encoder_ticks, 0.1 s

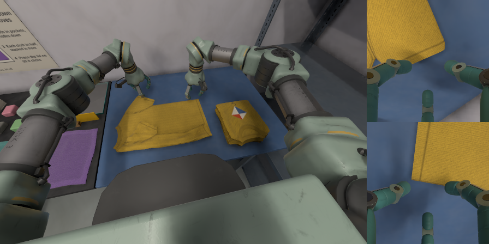R joints 86 25 -95 69 -123 95 125, 623 -178 50, 7 -1 -100, 33 94 2, 55, tips 0 -36 147, 31 17 147, -31 17 147. L joints 83 8 -88 40 -121 88 68, 699 90 51, 16 -11 -98, 48 88 -2, 52, tips 0 35 146, 29 -17 146, -29 -17 146. Torso joints 327. Base. Head -12 54. Camera 99 -15 551, 57 -12 -82, -20 -98 0
3028,2337,968,2838,646,3134,3471,55,0,-36,147,31,17,147,-31,17,147,2996,2139,1051,2501,672,3052,2817,52,0,35,146,29,-17,146,-29,-17,146,327,0,0,2048,1916,2667

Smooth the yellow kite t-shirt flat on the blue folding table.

3019,2334,976,2829,644,3136,3509,55,0,-36,147,31,18,147,-31,18,147,2985,2147,1063,2517,659,3042,2935,49,0,35,146,29,-16,146,-28,-17,146,327,0,0,2048,1915,2667
